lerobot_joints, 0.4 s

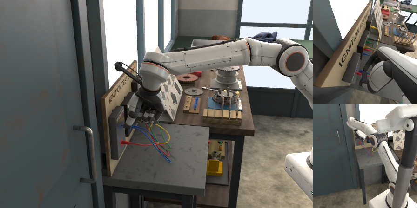R joints 1 38 59 -57 92 102, 801 -119 173, 45 6 -89, -41 -87 -26, 0, tips 25 51 155, 26 77 158, 9 63 92, -15 60 82, -31 59 74. Torso joints 439. Base. Camera 868 906 724, -14 -90 -41, -99 16 -1
{"j1.pos": 0.7, "j2.pos": 38.0, "j3.pos": 58.7, "j4.pos": -56.7, "j5.pos": 92.0, "j6.pos": 102.3, "grip.pos": 0, "thumb_x.pos": 24.8, "thumb_y.pos": 51.2, "thumb_z.pos": 155.1, "index_x.pos": 26.3, "index_y.pos": 76.8, "index_z.pos": 157.7, "middle_x.pos": 8.8, "middle_y.pos": 63.1, "middle_z.pos": 92.1, "ring_x.pos": -14.6, "ring_y.pos": 59.8, "ring_z.pos": 82.2, "little_x.pos": -31.0, "little_y.pos": 58.5, "little_z.pos": 74.5, "t1.pos": 438.8, "forward.pos": 0.0, "left.pos": 0.0, "turn_left.pos": 0.0}

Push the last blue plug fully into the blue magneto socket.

{"j1.pos": 0.9, "j2.pos": 39.5, "j3.pos": 56.4, "j4.pos": -56.9, "j5.pos": 93.0, "j6.pos": 101.2, "grip.pos": 0, "thumb_x.pos": 26.6, "thumb_y.pos": 68.4, "thumb_z.pos": 147.1, "index_x.pos": 29.1, "index_y.pos": 60.9, "index_z.pos": 147.7, "middle_x.pos": 8.8, "middle_y.pos": 64.1, "middle_z.pos": 89.1, "ring_x.pos": -14.6, "ring_y.pos": 60.8, "ring_z.pos": 79.2, "little_x.pos": -31.0, "little_y.pos": 59.5, "little_z.pos": 72.5, "t1.pos": 438.8, "forward.pos": 0.0, "left.pos": 0.0, "turn_left.pos": 0.0}
